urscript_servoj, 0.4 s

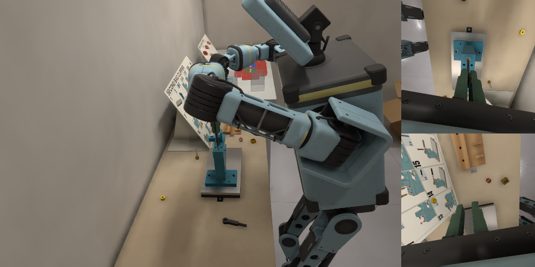R joints 98 80 -84 118 -90 92 -52, 367 -409 222, 0 0 -100, -100 0 0, 16. L joints 128 8 -103 103 -66 75 -11, 355 -36 292, 0 -2 -100, 99 -17 0, 5. Torso joints 499. Base. Camera 216 900 851, 18 -84 -52, -98 -14 -11
servoj([1.7075, 1.4012, -1.4600, 2.0672, -1.5672, 1.6071, -0.9024]) # right
rq_move(219) # right
servoj([2.2397, 0.1346, -1.8016, 1.7938, -1.1504, 1.3096, -0.1870]) # left
rq_move(245) # left
set_torso([0.499])
set_base([0.000, 0.000, 0.0000])

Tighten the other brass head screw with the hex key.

servoj([1.7090, 1.4030, -1.4587, 2.0688, -1.5664, 1.6079, -0.9025]) # right
servoj([2.3567, 0.1001, -1.9130, 1.8034, -1.0561, 1.1999, 0.6127]) # left
rq_move(254) # left
set_base([0.000, 0.000, -0.0001])
